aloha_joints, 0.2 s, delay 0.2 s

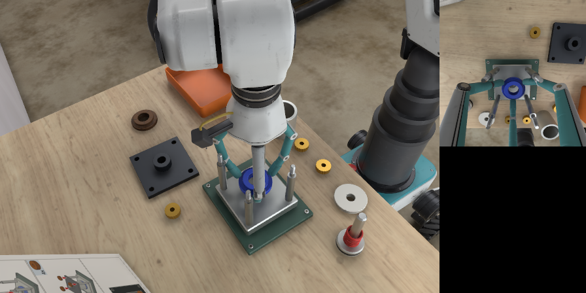R joints 110 10 -98 75 -76 88 3, 564 94 67, 0 -1 -100, -49 -87 1, 50, tips 0 -29 199, 28 16 199, -27 17 199. Torso joints 255. Camera 750 373 594, -26 -56 -79, -86 51 -8
[1.924, 0.173, -1.709, 1.304, -1.334, 1.544, 0.054, 0.28, 0.000, -0.029, 0.199, 0.028, 0.016, 0.199, -0.027, 0.017, 0.199, 0.255]

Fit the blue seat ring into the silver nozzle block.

[1.909, 0.172, -1.716, 1.308, -1.346, 1.527, 0.058, 0.20, 0.000, -0.019, 0.197, 0.014, 0.008, 0.195, -0.013, 0.008, 0.195, 0.255]
